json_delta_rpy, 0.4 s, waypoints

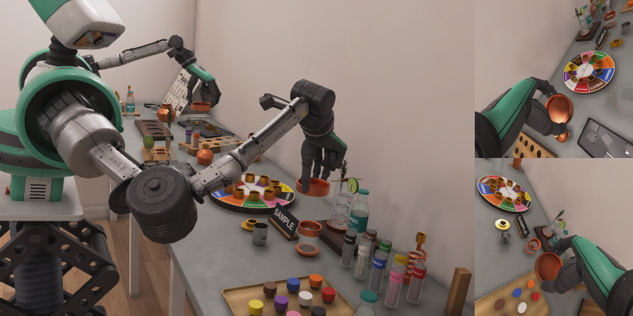R 521 -362 246, 0 0 -100, 82 57 0, 65, tips 15 6 124, 24 85 126, 6 86 125, -10 43 56, -22 42 51. L 523 357 271, 0 -1 -100, -82 57 0, 65, tips 15 -5 124, 24 -84 125, 6 -85 125, -10 -43 56, -22 -42 51. Base. Camera -15 -1103 568, 41 86 -30, 91 -41 7

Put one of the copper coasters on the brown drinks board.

{"right": {"position": {"x": 0.0, "y": 1.7, "z": 1.0}, "rotation": {"roll": -0.1, "pitch": 0.0, "yaw": 0.0}, "grip": 0.52, "thumb": {"thumb_x": 0.9, "thumb_y": 22.6, "thumb_z": -2.0}, "index": {"index_x": -1.4, "index_y": -10.9, "index_z": -0.8}, "middle": {"middle_x": 0.2, "middle_y": -10.9, "middle_z": -1.9}, "ring": {"ring_x": -0.2, "ring_y": -0.2, "ring_z": -0.1}, "little": {"little_x": 0.5, "little_y": -0.4, "little_z": 0.3}}, "left": {"position": {"x": 0.1, "y": 1.7, "z": -0.3}, "rotation": {"roll": -0.1, "pitch": 0.0, "yaw": 0.0}, "grip": 0.52, "thumb": {"thumb_x": 1.1, "thumb_y": -22.4, "thumb_z": -1.3}, "index": {"index_x": -1.1, "index_y": 12.2, "index_z": -1.0}, "middle": {"middle_x": 0.6, "middle_y": 11.3, "middle_z": -1.9}, "ring": {"ring_x": -0.3, "ring_y": 0.6, "ring_z": 0.2}, "little": {"little_x": 0.7, "little_y": 0.8, "little_z": -0.4}}, "base": {"forward": 3.1, "left": 82.6, "turn_left": 2.3}}
